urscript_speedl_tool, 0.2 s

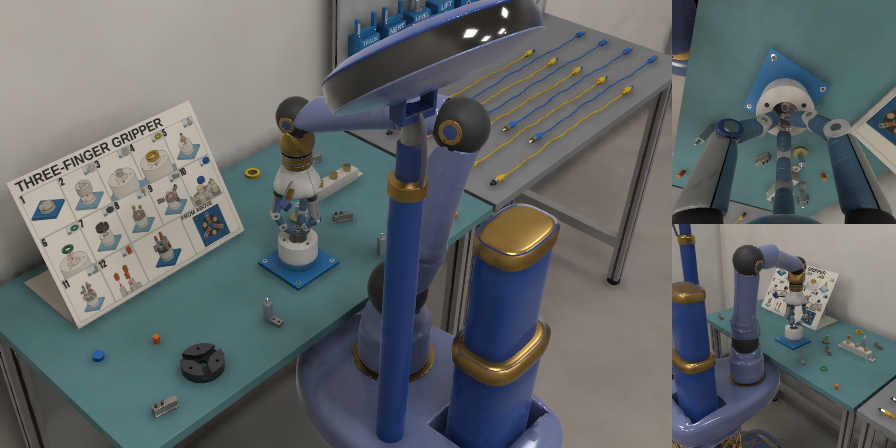R -66 1070 1396, 0 100 0, -73 0 68, 16, tips 0 -14 146, 13 8 147, -15 9 147. Base. Camera 1170, 1 61 80, 100 -1 0

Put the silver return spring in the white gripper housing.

speedl(in_tool([0.003, 0.003, 0.021, -0.03, -0.03, 0.00]), a=5)
rq_move(253)
set_thumb([0.000, 0.000, 0.000])
set_index([0.000, 0.000, 0.000])
set_middle([0.000, 0.000, 0.000])
set_base([0.000, 0.000, 0.00])
